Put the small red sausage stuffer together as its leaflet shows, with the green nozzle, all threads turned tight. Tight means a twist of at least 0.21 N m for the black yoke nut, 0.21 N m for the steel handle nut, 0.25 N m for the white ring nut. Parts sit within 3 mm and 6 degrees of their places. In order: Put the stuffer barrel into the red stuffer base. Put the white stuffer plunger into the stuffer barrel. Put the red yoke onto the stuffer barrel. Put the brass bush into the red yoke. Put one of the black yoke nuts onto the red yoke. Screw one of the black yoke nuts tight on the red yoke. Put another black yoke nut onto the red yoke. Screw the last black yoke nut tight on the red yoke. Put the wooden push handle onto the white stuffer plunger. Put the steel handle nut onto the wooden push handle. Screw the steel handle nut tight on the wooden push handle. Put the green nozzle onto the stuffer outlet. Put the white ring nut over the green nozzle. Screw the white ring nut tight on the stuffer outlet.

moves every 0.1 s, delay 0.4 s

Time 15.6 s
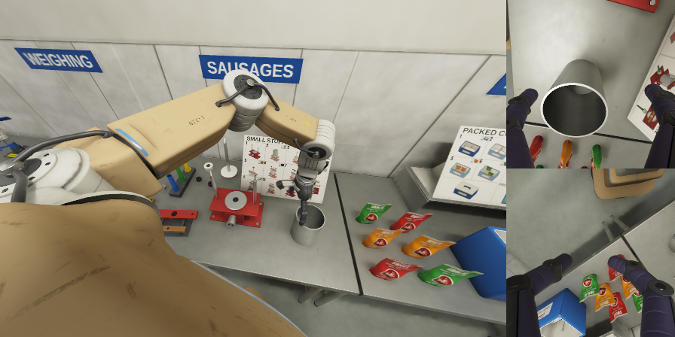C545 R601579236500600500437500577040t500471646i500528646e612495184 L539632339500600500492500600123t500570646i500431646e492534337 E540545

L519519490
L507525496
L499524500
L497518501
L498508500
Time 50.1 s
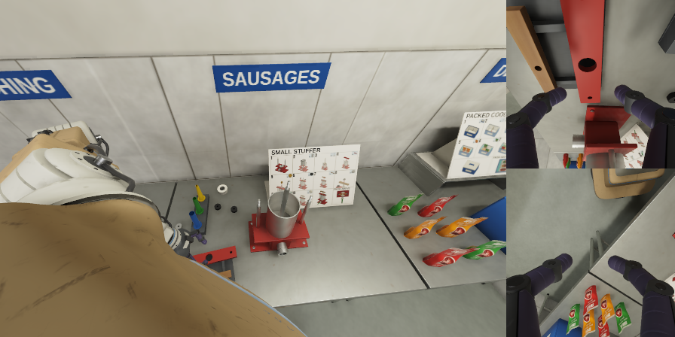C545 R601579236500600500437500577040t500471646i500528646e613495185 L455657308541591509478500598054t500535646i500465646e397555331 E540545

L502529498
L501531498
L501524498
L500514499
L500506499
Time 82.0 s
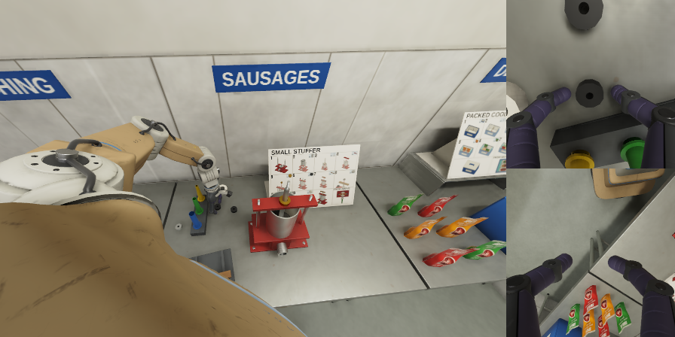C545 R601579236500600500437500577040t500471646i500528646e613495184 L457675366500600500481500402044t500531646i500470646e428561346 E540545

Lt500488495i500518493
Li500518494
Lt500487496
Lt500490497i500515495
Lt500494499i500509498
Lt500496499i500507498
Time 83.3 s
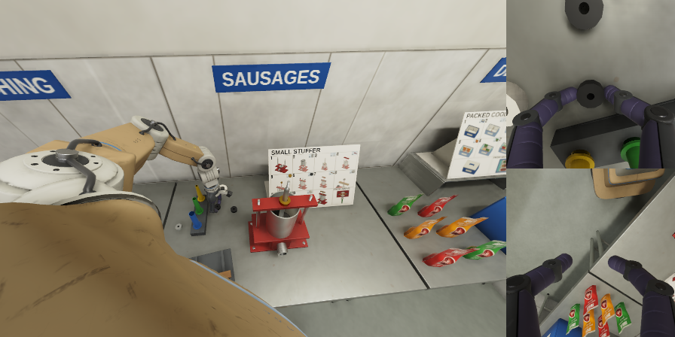C545 R601579236500600500437500577040t500471646i500528646e613495184 L457675366500600500480500402028t500522646i500478646e428561346 E540545

L515453489499516500500t500491497i500512496
L520454486499518501500t500490496i500514495
L524455484499519501500t500489496i500516494
L526456482498519500500t500488496i500518494
L527455481498518500500
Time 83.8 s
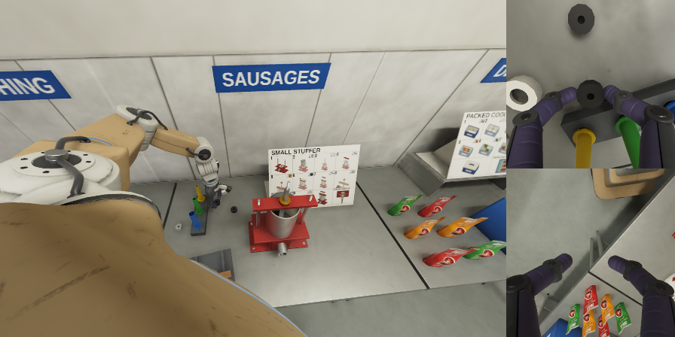C545 R601579236500600500437500577040t500471646i500528646e613495184 L458662365501600500473500404027t500522646i500478646e423553347 E540545

L527456480499518500500e518483508
L528456479499518500500e522477509
L528456478499518500500e524470509
L529456478499518500500e527466507
L528457478499518500500e529460504
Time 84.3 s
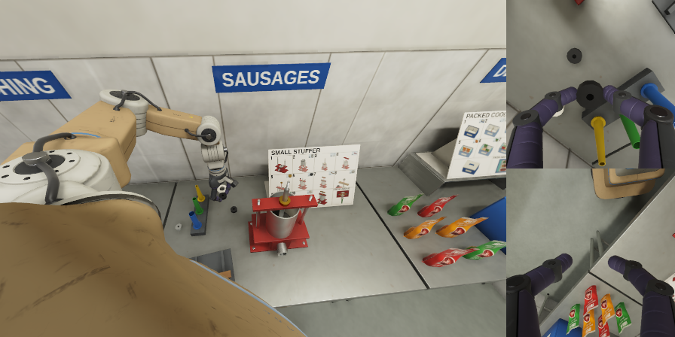C545 R601579236500600500437500577040t500471646i500528646e613495184 L470639357501600498444499417026t500521645i500479646e423544349 E540545

L527458477499518500500e531457500
L527457476499518500500e530458497
L527458476500519500500e531459493
L526461476500519500500e530462490
L524466477500518500500e527470490
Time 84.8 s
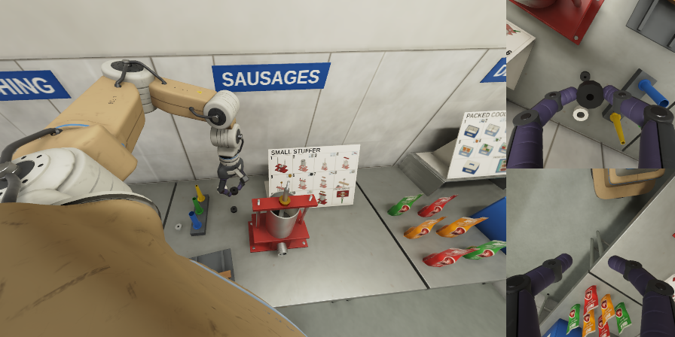C545 R601579236500600500437500577040t500471646i500528646e613495184 L484617347501600498421500439026t500521645i500479646e434529352 E540545

L522472478500518500500e525478491
L518481482500517500500e521485493
L513490486500515500500t500490497i500515495
L508497491500511500500t500495498i500509497
L504500494500508500500t500496499i500507498
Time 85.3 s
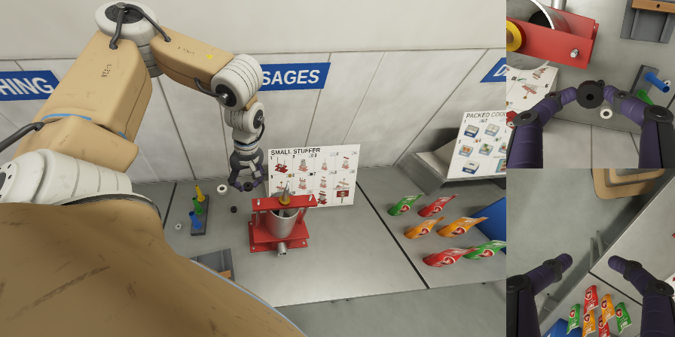C545 R601579236500600500437500577040t500471646i500528646e613495184 L497598335501600499406500467026t500521645i500479646e448509348 E540545

L501501497500504500500
hold
hold
hold
hold
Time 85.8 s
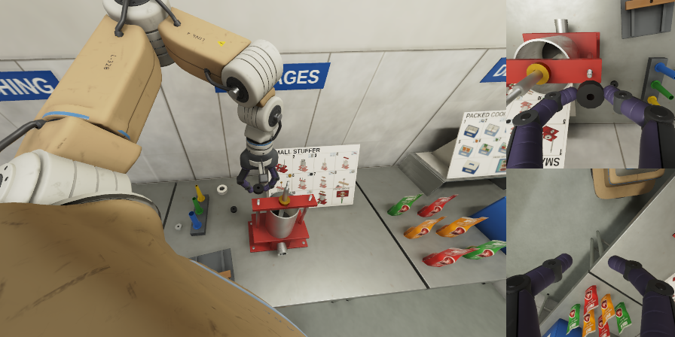C545 R601579236500600500437500577040t500471646i500528646e612495184 L503593329500600499401500490027t500522646i500478646e455505345 E540545

hold
L498499500
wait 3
L499512498501500501500
L500524497
L500524498
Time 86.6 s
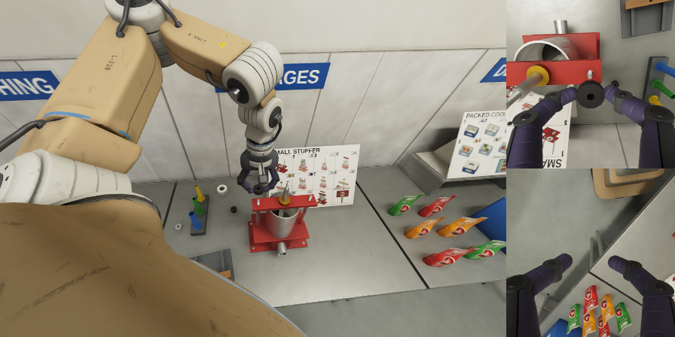C545 R601579236500600500437500577040t500471646i500528646e613495184 L503594329500600499400500491028t500522646i500478646e455505346 E540545

L500515499t500493498i500509498
L499507499t500494498i500507498
hold
hold
hold
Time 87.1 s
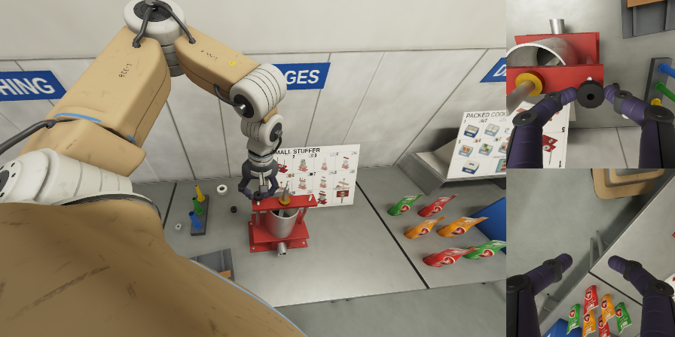C545 R601579236500600500437500577040t500471646i500528646e612495184 L504602329499600500400499491027t500522646i500478646e459509347 E540545

L499499500
L499501500
L499503499
L499504499
L499504499
L499504499
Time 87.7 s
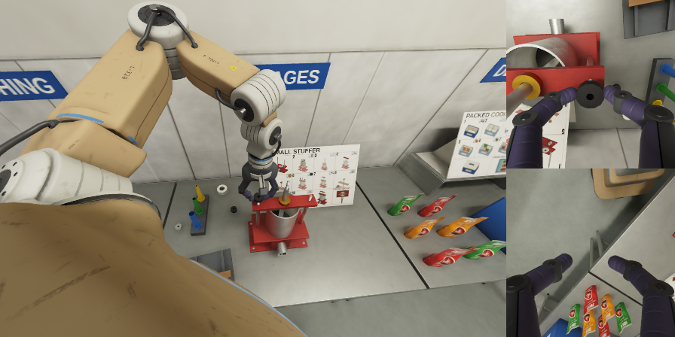C545 R601579236500600500437500577040t500471646i500528646e613495184 L504603329499600500400499491027t500522646i500478646e459510347 E540545

L499504499
L499504500
L499503500
L499503499
L499504499
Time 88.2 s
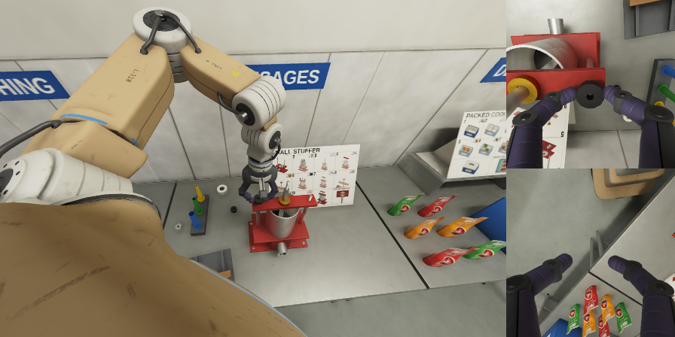C545 R601579236500600500437500577040t500471646i500528646e613495184 L504606328499600500400499491027t500522646i500478646e460512348 E540545

hold
L499499499i500508498
Lt500493498i500510497
hold
Li500511497
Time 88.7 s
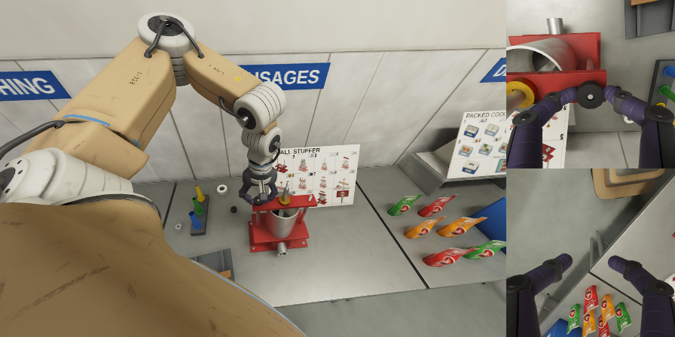C545 R601579236500600500437500577040t500471646i500528646e613495184 L504608329499600500400499491027t500522645i500478646e461514348 E540545

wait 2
L498499500500504500500i500509497
L498499500500520500500t500495499i500507498
L498499500500537500500
L498499499500546500500i500508498
L499499499500549500500t500493498i500510497e503496498
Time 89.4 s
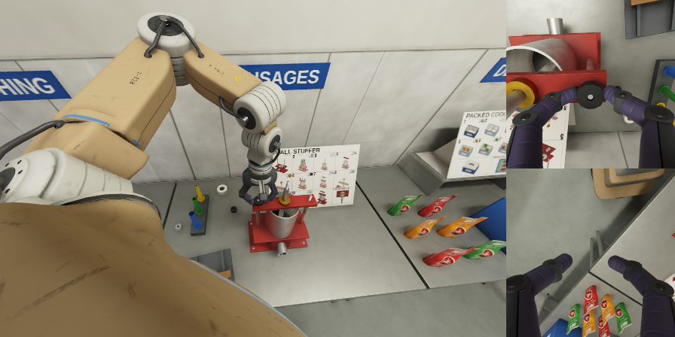C545 R601579236500600500437500577040t500471646i500528646e613495184 L504608329499600500400499491027t500522645i500479646e461514348 E540545

L499500499500550500500t500492498i500512497
L499499500500550500500t500491497i500513496
L499499500499549500500t500489496i500515495
L499499499499549500500t500488496i500516495e502496498
L499499499500549500500t500487496i500517494
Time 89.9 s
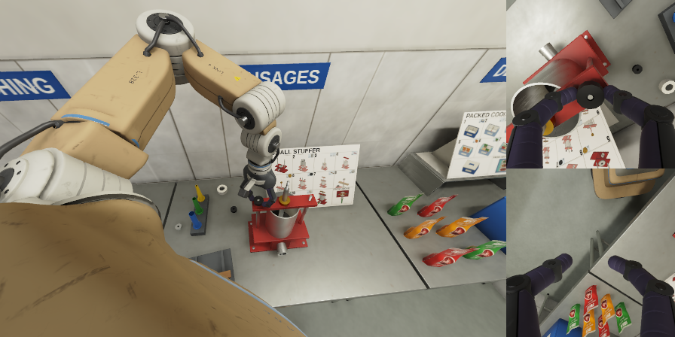C545 R601579236500600500437500577040t500471646i500528646e613495184 L503608329499600500418499557027t500522646i500479646e461513348 E540545

L499499499500550500500
L499499499500549500500
L499499498500546500500
L499499498500530500500
L499499498500512500500
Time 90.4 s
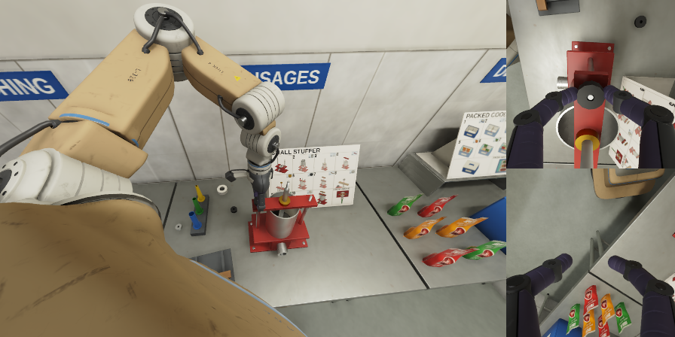C545 R601579236500600500437500577040t500471646i500528646e613495184 L503608329499600500491499600026t500521646i500480646e461511347 E540545

hold
hold
Lt500490497i500512496
Lt500497499i500504499
Lt500501500i500499500
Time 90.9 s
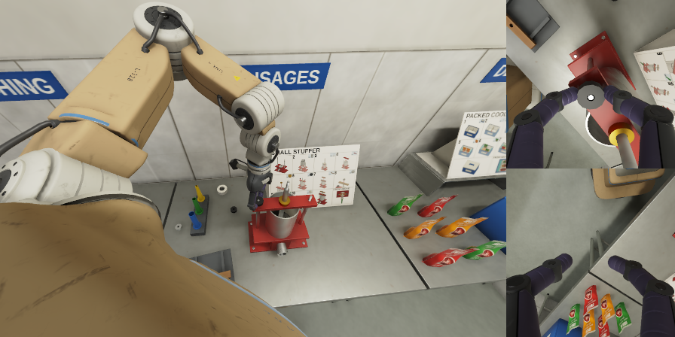C545 R601579236500600500437500577040t500471646i500528646e613495184 L503608329500600501543499590025t500522646i500480646e461511347 E540545

Lt500503500i500497500
Lt500504500i500495500
Lt500507500i500492500
hold
Lt500503500
L501499500
L511498502e510498497
L517498506e513498496
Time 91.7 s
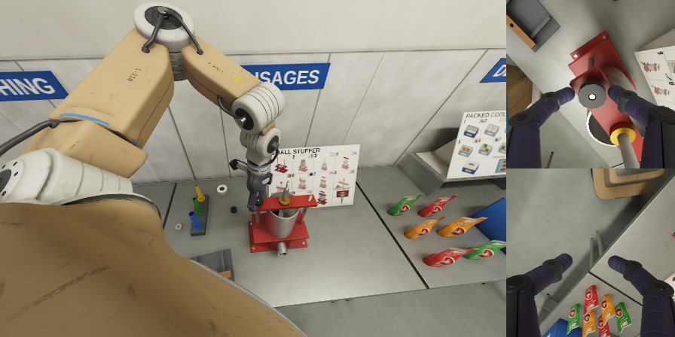C545 R601579236500600500437500577040t500471646i500528646e613495184 L503608329499600501543500591040t500529646i500473646e461511347 E540545

L500498511e496500501
L478498511e477500505
L469498497i500502500e477499504
L478499480i500505500e492498501
L503499473i500502500e518498496
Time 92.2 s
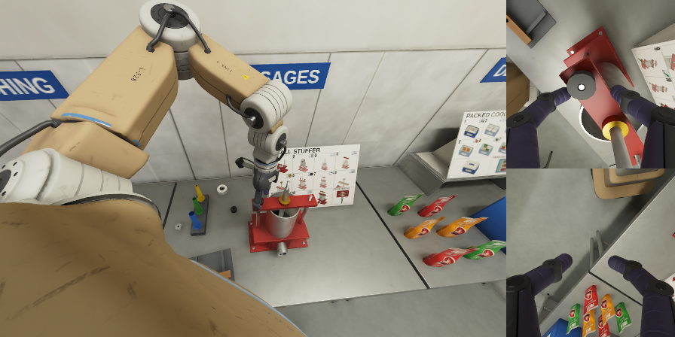C545 R601579236500600500437500577040t500471646i500528646e612495184 L508608331499600500542500591045t500531646i500470646e464510346 E540545

L524499479e532499493
L530499500e524501495
L520499518t500494499
L495499525
L473499518t500499500
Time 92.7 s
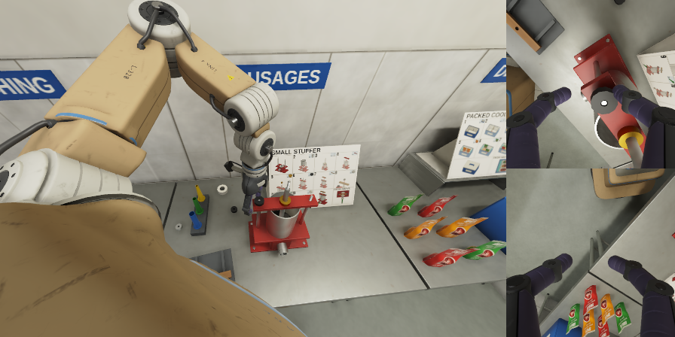C545 R601579236500600500437500577040t500471646i500528646e613495184 L502607326500600502542499591049t500535647i500470646e461509347 E540545

L468499498500500499500
L478499480
L504499473
L525499479
L531499499e526499494
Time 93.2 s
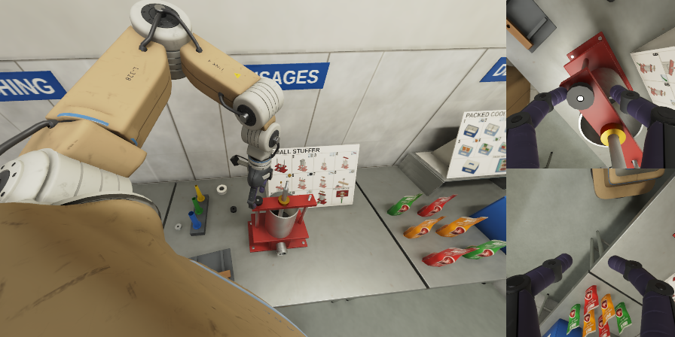C545 R600579236500600500437500577040t500471646i500528646e612495184 L502607333499600501542500591046t500530646i500468647e459510347 E540545

L520499518t500494499e509501498
L495498525e486501504
L473499518t500499500e472501506
L468499498t500501500i500501500
L479499480t500501500
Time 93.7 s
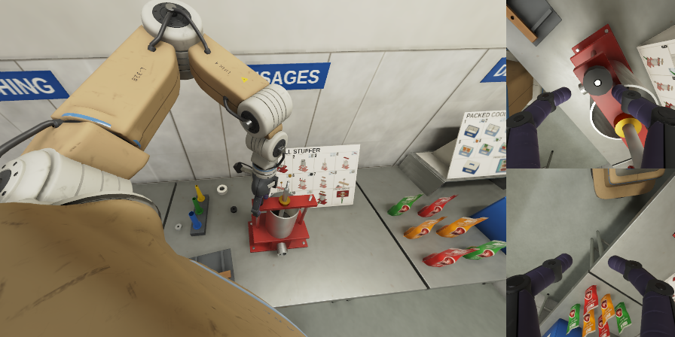C545 R601579236500600500437500577040t500471646i500528646e612495184 L507608327499600500542500591045t500531646i500470646e465510346 E540545

L504499472
L525499480
L530499500
L519499518t500494499
L495499525t500497500
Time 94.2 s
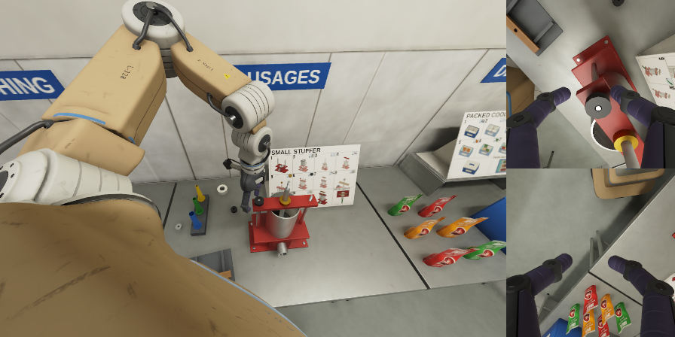C545 R601579236500600500437500577040t500471646i500528646e613495184 L499608327500600500542499591045t500531646i500470647e458510347 E540545

L473499519t500499500
L468499498e477497503
L478499480
L504499472
L525499480
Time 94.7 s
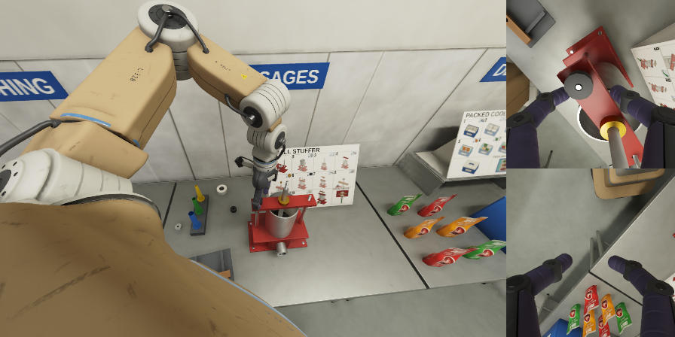C545 R600579236500600500437500577040t500471646i500528646e612495184 L505608332500600500542500591047t500530646i500467647e462511347 E540545

L531499499
L519499518
L494498525
L473499519
L468499498
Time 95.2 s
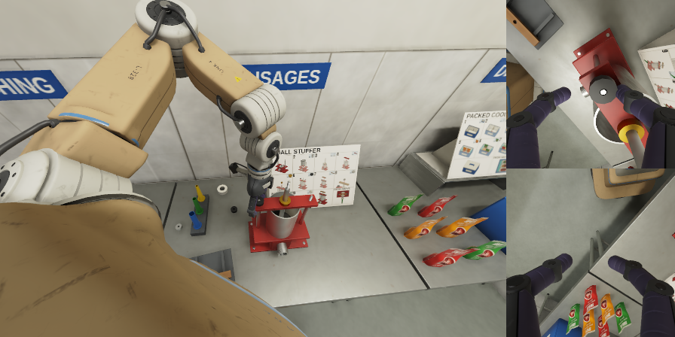C545 R601579236500600500437500577040t500471646i500528646e613495184 L505608325500600501542500591048t500534646i500470647e463509346 E540545

L479499480e495496499
L504499473
L525499479
L531499499
L520499518
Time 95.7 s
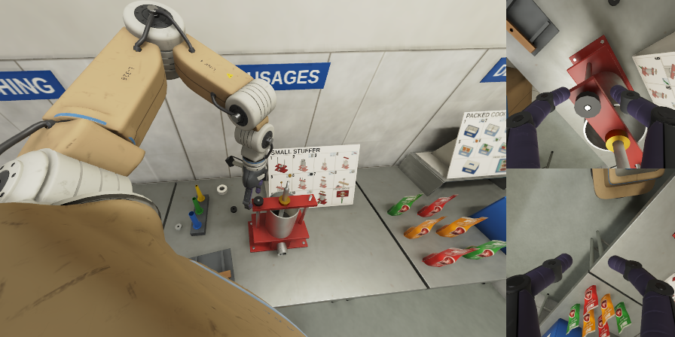C545 R601579236500600500437500577040t500471646i500528646e613495184 L500608330500600500542500591045t500530646i500469647e457511348 E540545

L494499525
L475499519
L479499502
L496499488
L505499485
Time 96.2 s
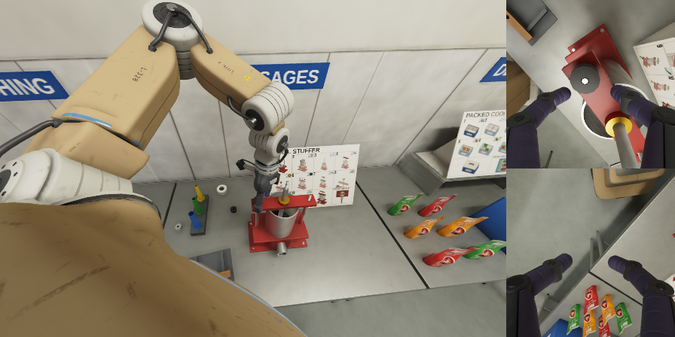C545 R600579236500600500437500577040t500471646i500528646e612495184 L508608330499600500542500591044t500531646i500470647e465510346 E540545

L503499492
hold
L498499499
L500499500e504497498
L510498503
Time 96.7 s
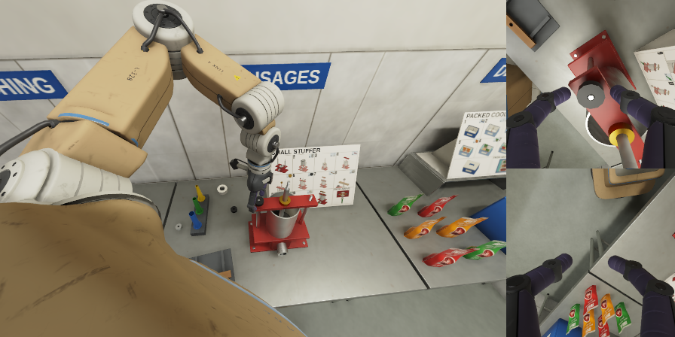C545 R601579236500600500437500577040t500471646i500528646e613495184 L504608329500600500542500591044t500530646i500470647e461510347 E540545

L517498507
L500498511
L478499512
L468499497
L477499479i500506499
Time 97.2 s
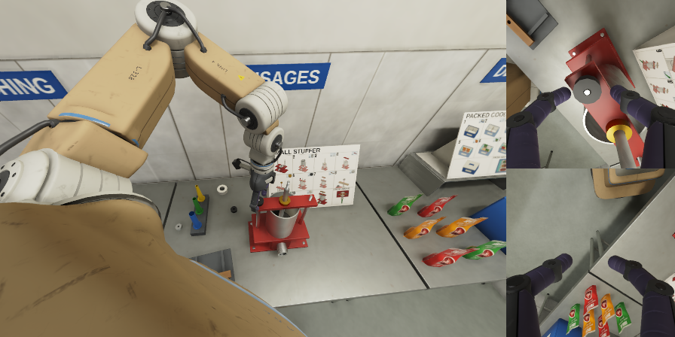C545 R601579236500600500437500577040t500471646i500528646e613495184 L506608330500600500542500591044t500530646i500470647e463510346 E540545

L502499472i500503500
L524499480i500501500
L530499500t500498500e524499494
L520499518t500494499
L495498525t500498500
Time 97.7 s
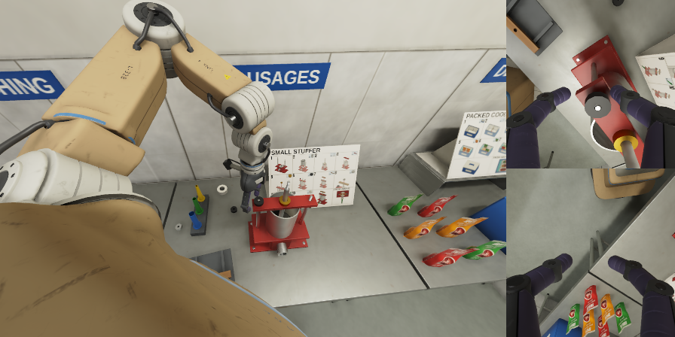C545 R601579236500600500437500577040t500471646i500528646e613495184 L499608327500600500542499591044t500530646i500470647e458510347 E540545

L473499519
L468499498i500501500
L479499480
L504499473
L525499480
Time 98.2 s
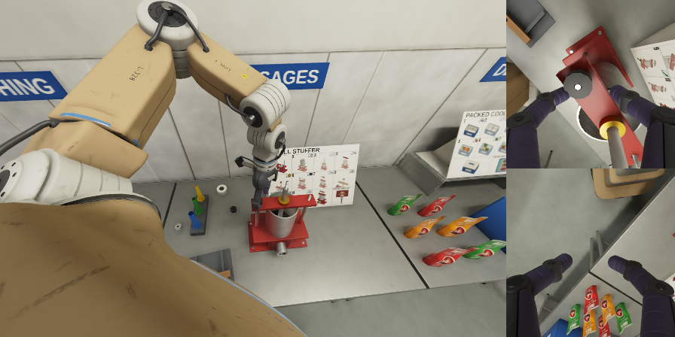C545 R600579236500600500437500577040t500471646i500528646e612495184 L505608332500600500542500591047t500530646i500466647e462510346 E540545

L530499499e525499494
L520499517t500495499e509500498
L495499525e486501504
L472499519
L468499498
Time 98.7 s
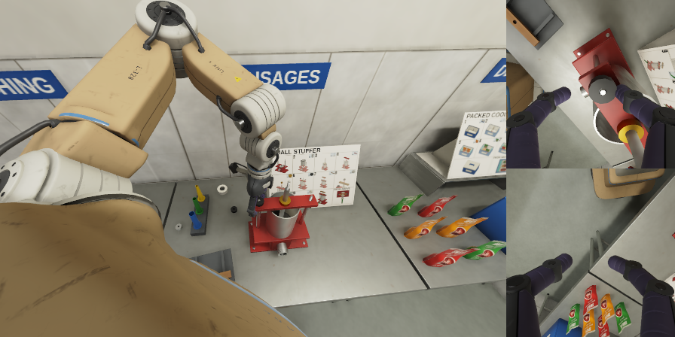C545 R601579236500600500437500577040t500471646i500528646e613495184 L505608325500600501542500591048t500534647i500470647e463509346 E540545

L478499480
L504499473
L525499479
L531499499t500499500
L519499518
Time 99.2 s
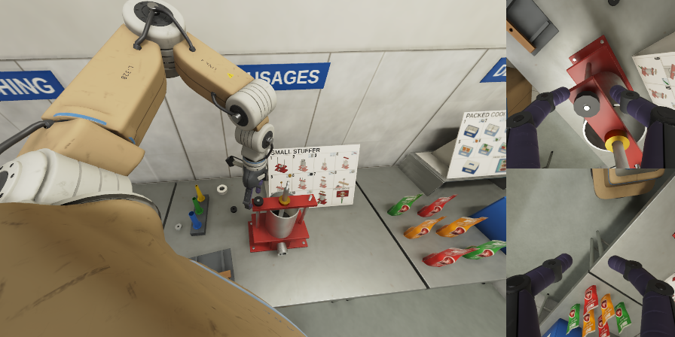C545 R601579236500600500437500577040t500471646i500528646e613495184 L500608330500600500542500591044t500530646i500469647e457510347 E540545

L494499526e486500503
L473499518
L468499498
L478499480i500505499
L504499473
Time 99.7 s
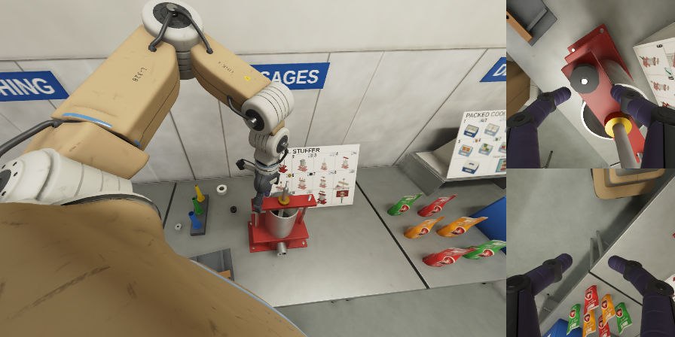C545 R601579236500600500437500577040t500471646i500528646e612495184 L508608330499600500542500591045t500531646i500470647e464510346 E540545

L525499479i500501500
L531499499
L519499518t500495499
L494498526
L472499518e472499506
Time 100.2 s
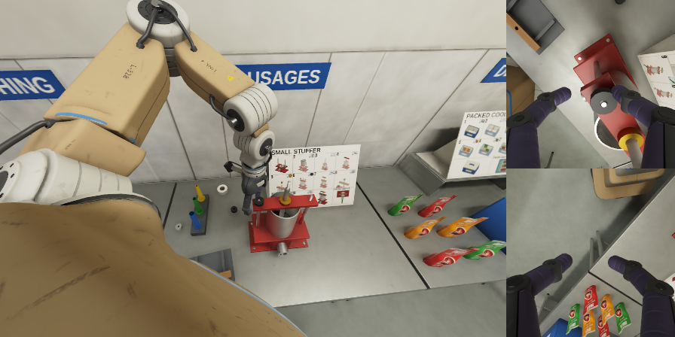C545 R601579236500600500437500577040t500471646i500528646e613495184 L502608326500600501542499591048t500535647i500470647e460509347 E540545

L468499498
L479499480
L504499473
L525499479
L530499499
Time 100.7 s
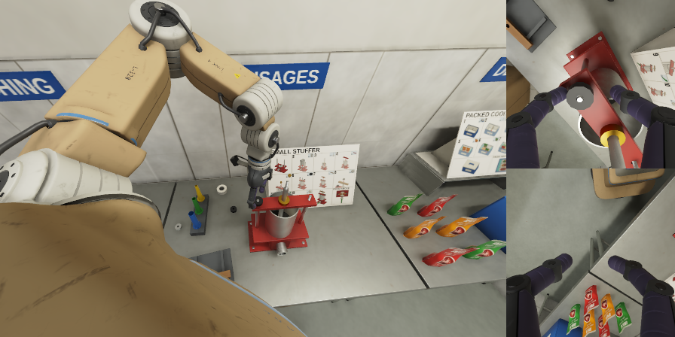C545 R600579236500600500437500577040t500471646i500528646e612495184 L502608333500600500542500591046t500530646i500468647e459510347 E540545

L519499518
L494499526
L475499520e474499505
L479499502
L495499487i500505499
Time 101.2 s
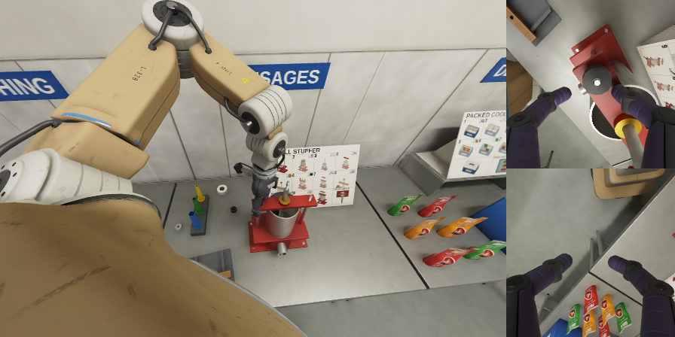C545 R601579236500600500437500577040t500471646i500528646e612495184 L507608327499600500542500591044t500531646i500470647e465509345 E540545

L505499485
hold
Li500499500
L498499499i500499500
hold
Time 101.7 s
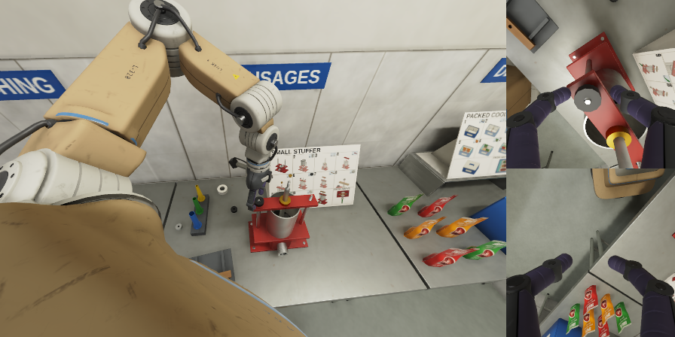C545 R601579236500600500437500577040t500471646i500528646e613495184 L503608329500600500542500591044t500530646i500470647e461509346 E540545

hold
L509499503
L516499507
L500499512
L478499512i500501500
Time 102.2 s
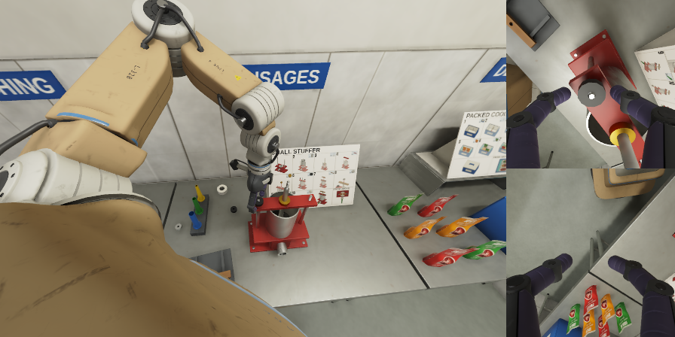C545 R601579236500600500437500577040t500471646i500528646e613495184 L504608329500600500542500591044t500530646i500470646e462509346 E540545

L468499497
L477499479i500506499
L503499473i500502500
L525499480e534496492
L531499500t500499500
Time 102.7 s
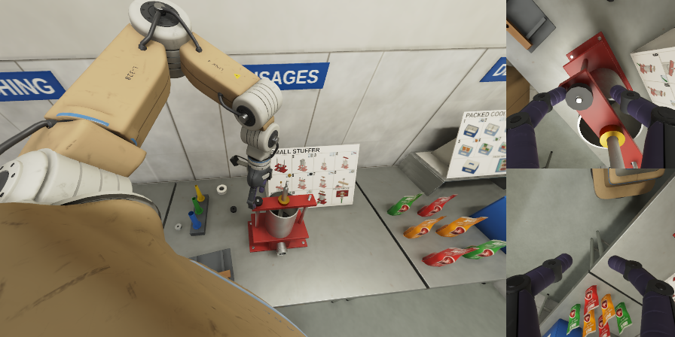C545 R601579236500600500437500577040t500471646i500528646e612495184 L502608333500600500542500591047t500530646i500467647e459510347 E540545

L520499518
L494499525t500498500
L473498519
L468499498
L479499480i500505499
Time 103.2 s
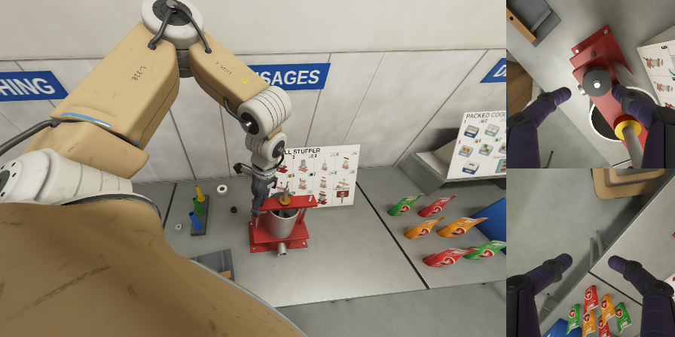C545 R601579236500600500437500577040t500471646i500528646e612495184 L507609327499600500542500591045t500531646i500470647e465509345 E540545

L504499473i500502500
L525499479e534497491
L530499500
L519499518
L494499526
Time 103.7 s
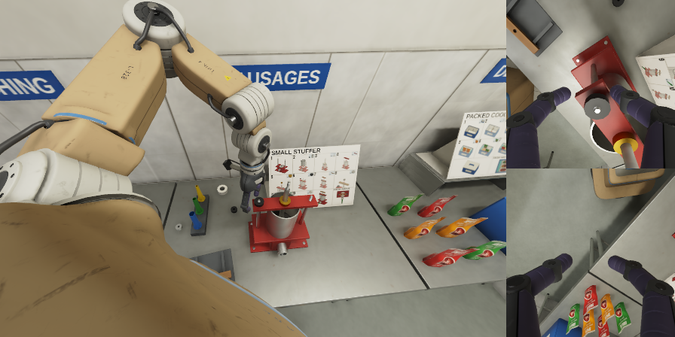C545 R601579236500600500437500577040t500471646i500528646e613495184 L499609328500600500542500591044t500530646i500470647e458510347 E540545

L473499519i500499500
L467499499
L479499480i500505499
L504499473i500502499e519496495
L525499478i500501500e534496491
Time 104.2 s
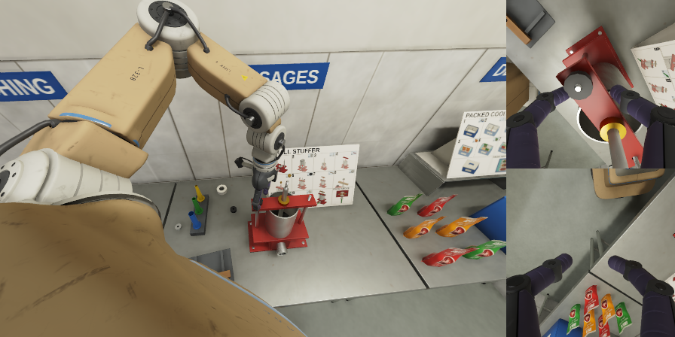C545 R600579236500600500437500577040t500471646i500528646e612495184 L505608332500600500542500591048t500530646i500466647e463510346 E540545

L530499500
L519499518
L494498526
L473499518
L468500498
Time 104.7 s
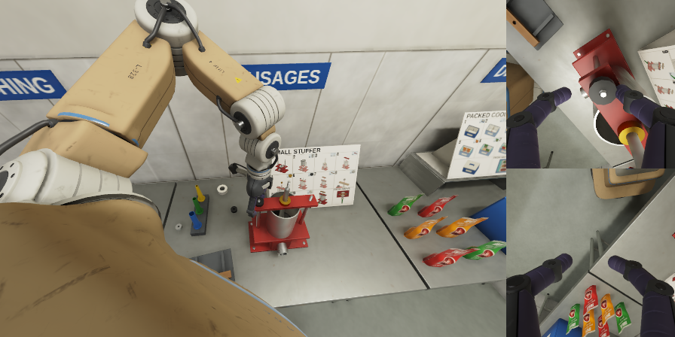C545 R601579236500600500437500577040t500471646i500528646e613495184 L505608325500600501542499591048t500534647i500470647e464508345 E540545

L480499479
L504499473
L523499479e532496492
L519499496t500499500
L503499510t500494499
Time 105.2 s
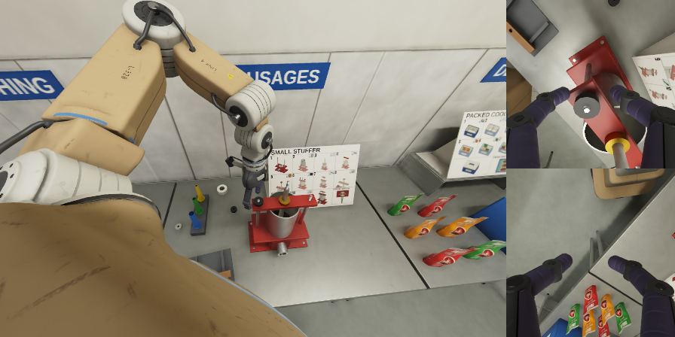C545 R601579236500600500437500577040t500471646i500528646e613495184 L499609331500600500542500591045t500530646i500469647e457509347 E540545

L494499513t500495499
Lt500499500
hold
L499499500t500501500
L500499499500501500500t500494500i500507500
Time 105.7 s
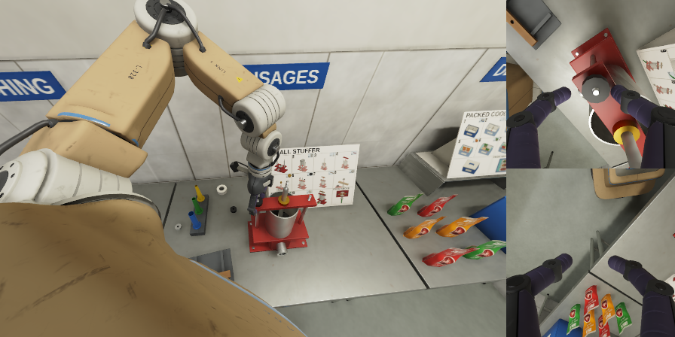C545 R600579236500600500437500577040t500471646i500528646e612495184 L503609328500600500542500591044t500530646i500470647e462509346 E540545

L500498500500504500500t500488500i500513500
L499498500500508500500t500488500i500512500
L499499500500511500500t500494498i500511497
L499499499500511500500t500486494i500521491
Lt500478489i500533482
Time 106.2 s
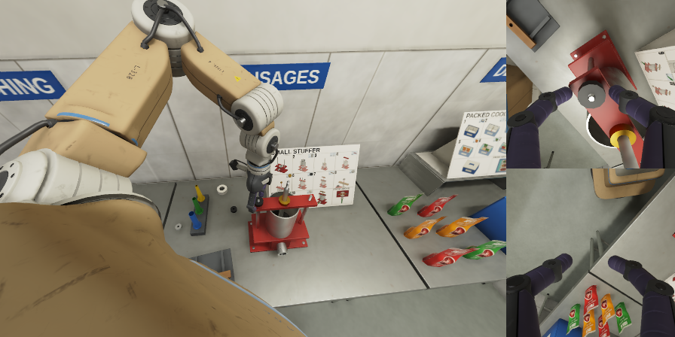C545 R601579236500600500437500577040t500471646i500528646e612495184 L503609329500600500543500590037t500527646i500473647e461509346 E540545

Lt500476489i500534482
Lt500475488i500535481
Lt500475489
L499498500500501500500
hold
